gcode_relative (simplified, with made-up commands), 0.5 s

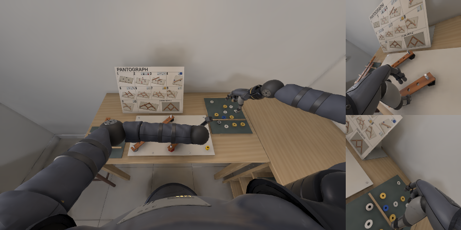R 525 -425 138, 0 0 -100, 98 20 0, 60, tips 15 -5 125, 15 98 126, 7 43 74, -10 40 66, -21 39 59. L 402 -90 67, 2 -3 -100, -80 -59 0, 37, tips 15 -21 124, 23 -73 126, 6 -73 125, -10 -41 66, -21 -39 60. Base. Head -9 53. Camera 124 -12 640, 60 -9 -80, -15 -99 0

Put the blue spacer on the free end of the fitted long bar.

T1 G91 G1 X0.5 Y0.8 Z-16.2 A-0.3 B0.2 C-18.2 S31.3
T1 M100 (thumb) 1.1 13.1 -15.5
T1 M100 (index) 0.7 -14.2 -16.1
T2 G91 G1 X19.0 Y95.2 Z38.1 A0.6 B-0.1 C-14.9 S41.4
